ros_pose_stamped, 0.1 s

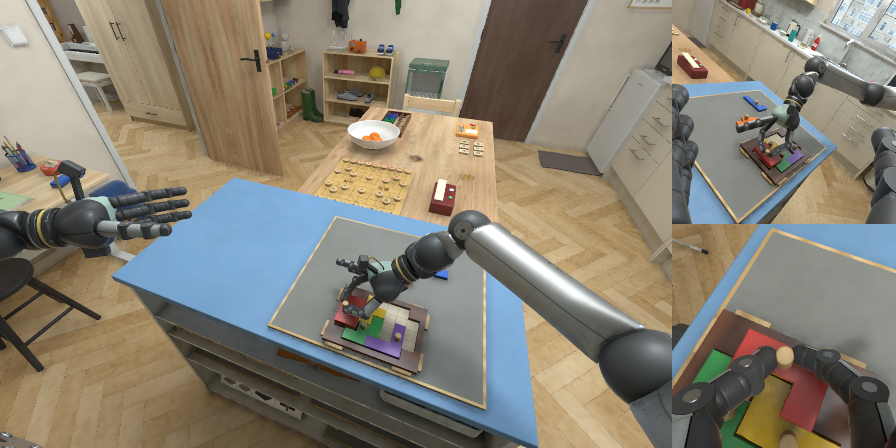R 518 100 919, -23 69 -69, 93 37 6, 7, tips 0 -13 144, 23 103 128, 0 12 146, -23 103 128. L 422 383 1195, 53 -85 -7, -78 -51 35, 126, tips 0 76 145, 23 -74 147, 0 -74 147, -23 -74 147. Camera 136 25 1492, 73 20 -65, 26 -96 0
right_pose: {position: {x: 0.5176, y: 0.0997, z: 0.9189}, orientation: {x: -0.508, y: -0.765, z: -0.244, w: 0.312}}
right_gripper: {position: 0.0072}
right_thumb: {thumb_x: 0.0000, thumb_y: -0.0128, thumb_z: 0.1441}
right_index: {index_x: 0.0230, index_y: 0.1032, index_z: 0.1285}
right_middle: {middle_x: 0.0000, middle_y: 0.0122, middle_z: 0.1462}
right_ring: {ring_x: -0.0230, ring_y: 0.1032, ring_z: 0.1285}
left_pose: {position: {x: 0.4219, y: 0.3829, z: 1.1947}, orientation: {x: 0.692, y: -0.238, z: 0.528, w: 0.432}}
left_gripper: {position: 0.1261}
left_thumb: {thumb_x: 0.0000, thumb_y: 0.0758, thumb_z: 0.1449}
left_index: {index_x: 0.0230, index_y: -0.0741, index_z: 0.1465}
left_middle: {middle_x: 0.0000, middle_y: -0.0741, middle_z: 0.1465}
left_ring: {ring_x: -0.0230, ring_y: -0.0741, ring_z: 0.1465}

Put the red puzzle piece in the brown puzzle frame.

right_pose: {position: {x: 0.5181, y: 0.0994, z: 0.9153}, orientation: {x: -0.508, y: -0.765, z: -0.244, w: 0.312}}
right_gripper: {position: 0.0000}
right_thumb: {thumb_x: 0.0000, thumb_y: 0.0058, thumb_z: 0.1343}
right_index: {index_x: 0.0230, index_y: 0.1035, index_z: 0.1283}
right_middle: {middle_x: 0.0000, middle_y: -0.0187, middle_z: 0.1293}
right_ring: {ring_x: -0.0230, ring_y: 0.1035, ring_z: 0.1283}
left_pose: {position: {x: 0.4219, y: 0.3829, z: 1.1946}, orientation: {x: 0.692, y: -0.238, z: 0.528, w: 0.431}}
